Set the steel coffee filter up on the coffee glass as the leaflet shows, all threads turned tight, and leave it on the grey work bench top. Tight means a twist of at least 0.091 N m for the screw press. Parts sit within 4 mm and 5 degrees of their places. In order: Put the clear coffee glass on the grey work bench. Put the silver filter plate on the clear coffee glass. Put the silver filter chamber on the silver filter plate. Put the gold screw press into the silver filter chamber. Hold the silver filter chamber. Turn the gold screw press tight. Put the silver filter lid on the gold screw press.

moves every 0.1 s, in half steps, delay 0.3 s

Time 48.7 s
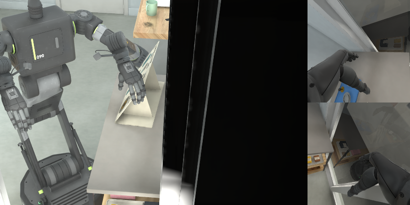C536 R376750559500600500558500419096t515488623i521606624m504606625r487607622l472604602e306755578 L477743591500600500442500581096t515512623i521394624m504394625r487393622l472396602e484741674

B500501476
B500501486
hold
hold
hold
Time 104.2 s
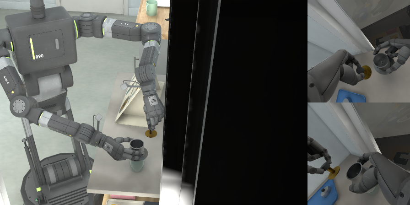C536 R488795571586534538541500409077t515501624i524592625m507593625r490540567l479539560e365770605 L499773579500600500465500594010t515470624i515436625m507455563r490457556l478459551e499719679

L484518490
hold
hold
hold
hold
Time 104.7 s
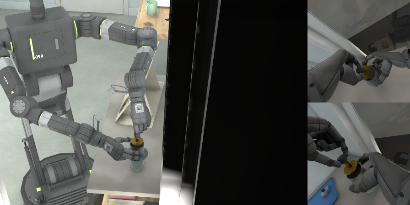C536 R488795571586534538541500409077t515501624i524592625m507593625r490540567l479539560e365770605 L489776571500600500476500597010t514470624i515436625m507455563r490457556l478459551e496721673

hold
R495496504
hold
L496498502
hold
hold
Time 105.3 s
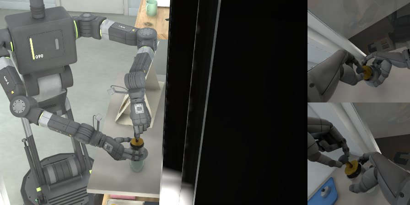C536 R488795571586534538541500409077t515501624i524592625m507593625r490540567l479539560e365770605 L489776571500600500476500597010t514470624i515436625m507455563r490457556l478459551e496721673

hold
R499496503
Rt500503500i500497500m500497500e504490494
R499494503t500509500i500491500m500492500
Rt500513500i500488500m500488500
Rt500512500i500488500m500488500
Rt500505500i500498500m500493500
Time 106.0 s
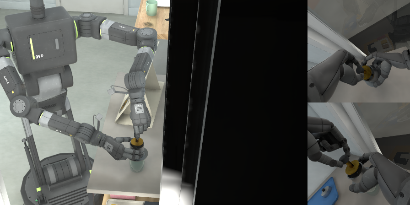C536 R488795571586534538541500409070t515504624i524589625m507589625r490540567l479539560e365769604 L489776571500600500476500597010t514470624i515436625m507455563r490457556l478459551e496721673

Rt500507500i499498500m499498499r500500499l500500499
Rt501520497i499493499m499494498r500500497l501500497
Rt502532494i499486498m499488497
Rt502530494i499485498m500486497r500500497l501500497
Rt502532493i499482497m500482496r500500497l501500497
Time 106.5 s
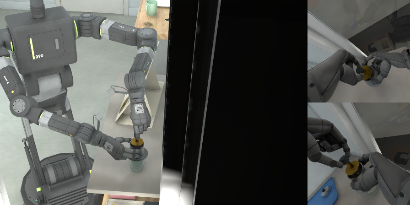C536 R488795571586534538541500409056t515511624i523581625m506582625r490540566l478539560e365769604 L489776571500600500476500597010t514470624i515436625m507455563r490457556l478459551e496721673

Rr500500497
Rr500500497l500500498
Rr500500497l500500498
R497496503
Rr500501498l500501498
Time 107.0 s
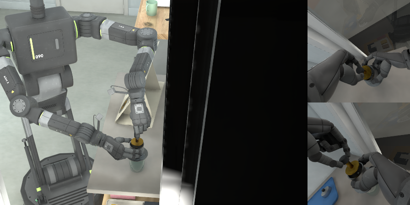C536 R488795571586534538541500409053t515513624i524580625m507581625r490540561l479539555e365769604 L489776571500600500476500597010t514470624i515436625m507455563r490457556l478459551e496721673

hold
R500496504e502492495
Rr499501498l500501499e503490492
hold
R497496503
Rm499484496r500502499l500501499
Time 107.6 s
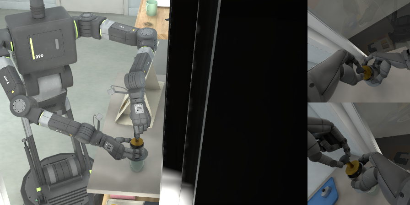C536 R489795571586534538541500409053t515513624i524580625m507581625r491541558l479540552e365769604 L489776571500600500476500597010t514470624i515436625m507455563r490457556l478459551e496721673

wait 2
L498498501
L498500501
L498504501503500501500
L498506501504500500500
L498506501t502487496
L499508503
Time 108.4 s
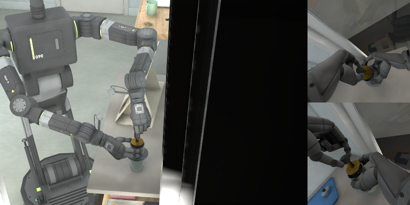C536 R489795571586534538541500409053t515513624i524580625m506581625r490543556l478542551e365768603 L489776571500600500476500597010t514470624i515436625m507455563r490457556l478459551e496721672

L499508503
L497508503
L496508502
L496508500
L497508499
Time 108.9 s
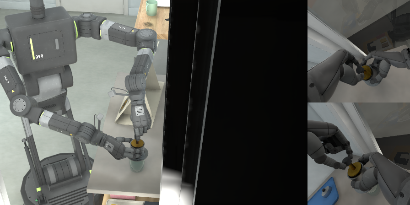C536 R489795572586534538541500409053t515513624i524580625m506581625r490543556l478542551e365768603 L490779571500600502476498597010t515470624i515436625m507455563r490457556l478459551e496722672

L498508501
L496510502
L496508502
L496508502
L498508501
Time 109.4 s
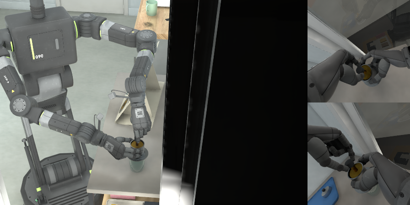C536 R489795571586534538541500409053t515513624i524580625m506581625r490543556l478542551e365768603 L489781571500600502476498597010t515470624i515436625m507455563r490457556l478459551e495723672

L498510501
L496508502
L496508502
L496508502
L498508501
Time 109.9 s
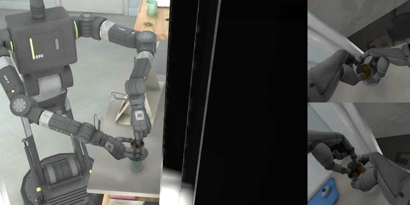C536 R489795571586534538541500409053t515513624i524580625m506581625r490543556l478542551e365768603 L489784571500600502476498597010t515470624i515436625m507455563r490457556l478459551e495725671

L497508499
L497506499
L496496502i502511497
hold
L498496501
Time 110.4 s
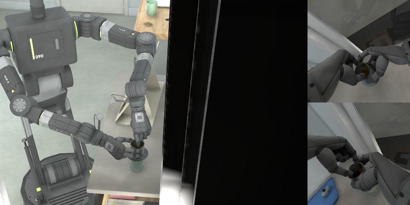C536 R489795571586534538540500409053t515513624i524580625m506581625r490543556l478542551e365768603 L489787571500600502476498597010t515471624i515437625m507455563r490457556l478459551e495726671

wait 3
Lt501493498i501507498m500500501r500500501l500500501
Lt500504500i500496500m500500502r500501502l500501502
Lt500505500i500495500m500500503r500501502
Lm500500503r500501502l501501502
Lt501502500i499498500r500500502
Lm500500502l501500502
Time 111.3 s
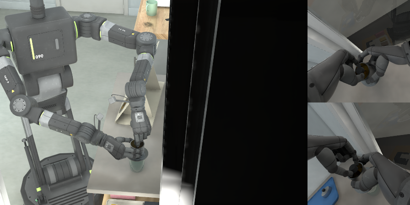C536 R489795571586534538541500409053t515513624i524580625m506581625r490543556l478542551e365768603 L489787571500600502476498597013t515473624i516435625m507455564r490458557l478459552e495726671

Lt501498500i499502500r500500501
Lt501493499i501507499r500500501
Lt501485497i502514497m500500501l500500501
Lt501482496i503518496r500500501
Lt497484496i502516496m500500501
Li503516495m500500501
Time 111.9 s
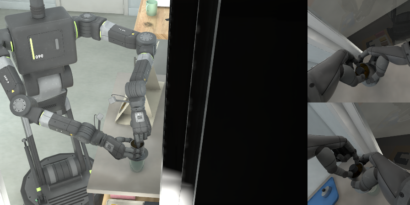C536 R489795572586534538541500409053t515513624i524580625m506581625r490543556l478542551e365768603 L489787571500600502476498597014t516474624i515434625m507455567r490458560l479460555e495726671

Lt496483495
Lt497482495i504516494
L498498501t498481495i504516494m500500501
Lt499480495i503516494
Lt501479496i502517495r500500501l500500501
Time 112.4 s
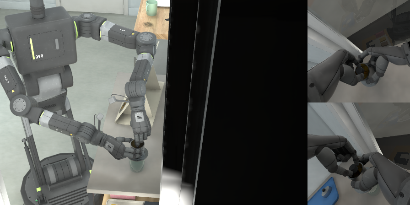C536 R489795572586534538541500409053t515513624i524580625m506581625r490543556l478542551e365768603 L489787571500600502476498597010t513471624i517438625m507455569r490458561l479460556e495726671

hold
L498498501500500500500t504480497i498516495
Rt501532492m500484496 Lt497497500i503500500
Lt495500500i504497500
Lt496502499i504495500
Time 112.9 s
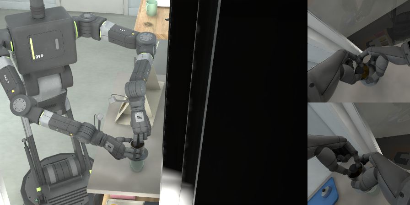C536 R489795571586534538540500409053t515513624i524580625m506581625r490543556l478542551e365768603 L489787571500600502476498597003t504467624i527443625m507455570r490458562l478460556e495726671

L497498499t501504499i500494500
Lt508507500i492492500
Lt514508500i486493500
Lt515506500i486495500
Lt510499499i492502499
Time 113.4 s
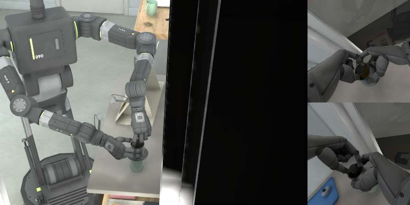C536 R489795572586534538541500409053t515513624i524580625m507581625r490543556l478542551e365768603 L490787571500600502475498597006t499468623i531439625m507455570r490458562l478460556e495726671

Lt504489498i498511498
Lt502482496i502517496
Lt498483496i503517496
Lt497484496
Lt497483496i503516495
